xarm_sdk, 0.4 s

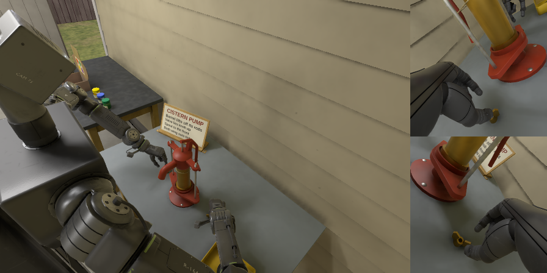R 435 -155 65, 9 11 -99, 62 77 14, 15, tips 13 20 105, 13 58 105, 5 37 62, -8 34 55, -18 33 50. L 409 193 74, 11 -27 -96, -68 68 -27, 15, tips 13 -20 105, 13 -58 105, 5 -37 62, -8 -34 56, -18 -33 50. Base. Camera 83 -470 893, 51 56 -66, 76 -65 4
right.set_servo_cartesian([434.5, -155.0, 64.6, 171.8, -0.1, 141.0])
right.set_gripper_position(155)
right.move_thumb(12.8, 20.1, 104.7)
right.move_index(12.7, 58.1, 105.4)
right.move_middle(5.1, 36.8, 62.4)
right.move_ring(-8.4, 33.7, 55.5)
right.move_little(-17.9, 32.9, 50.4)
left.set_servo_cartesian([409.2, 192.7, 73.6, -164.3, -6.3, -136.7])
left.set_gripper_position(158)
left.move_thumb(12.9, -20.0, 104.6)
left.move_index(12.5, -58.4, 105.3)
left.move_middle(5.3, -36.6, 62.2)
left.move_ring(-8.4, -33.6, 55.5)
left.move_little(-18.0, -33.0, 50.1)
base.move(0.0, 0.0, 0.0)

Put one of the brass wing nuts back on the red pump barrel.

right.set_servo_cartesian([436.5, -155.1, 62.8, 172.0, -0.3, 140.8])
right.set_gripper_position(154)
right.move_thumb(12.9, 20.2, 104.7)
right.move_index(12.6, 58.4, 105.4)
right.move_middle(5.1, 36.8, 62.5)
right.move_ring(-8.5, 33.5, 56.0)
right.move_little(-17.7, 32.9, 50.6)
left.set_servo_cartesian([428.5, 209.5, 61.7, -171.9, -0.2, -144.4])
left.set_gripper_position(159)
left.move_thumb(13.1, -19.8, 104.6)
left.move_middle(5.2, -36.6, 62.3)
left.move_ring(-8.5, -33.6, 55.1)
left.move_little(-17.7, -33.0, 50.2)
base.move(0.0, 0.1, 0.0)
